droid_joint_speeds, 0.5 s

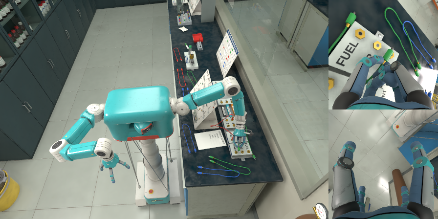R joints 90 43 -52 103 102 -110 -8, 401 -120 1186, 0 0 -100, 0 100 0, 126, tips 0 -73 123, 72 0 123, 0 72 123, -72 0 123. L joints 28 118 -114 101 58 41 -155, 160 656 912, 63 -10 -77, 76 -11 64, 0, tips 0 -17 97, 8 0 123, 0 16 71, -9 0 123. Torso joints 512. Base. Camera 942 216 2226, -67 -4 -74, 4 100 -8

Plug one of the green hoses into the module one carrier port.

[0.00, 0.00, 0.00, 0.00, 0.00, 0.00, 0.00, 0.00, 0.000, 0.000, 0.000, 0.000, 0.000, 0.000, 0.000, 0.000, 0.000, 0.000, 0.000, 0.000, 0.00, 0.03, 0.02, 0.02, -0.03, -0.01, 0.03, 1.00, 0.000, 0.000, 0.000, 0.000, 0.000, 0.000, 0.000, 0.000, 0.000, 0.000, 0.000, 0.000, 0.000, 0.000, 0.000, 0.000]
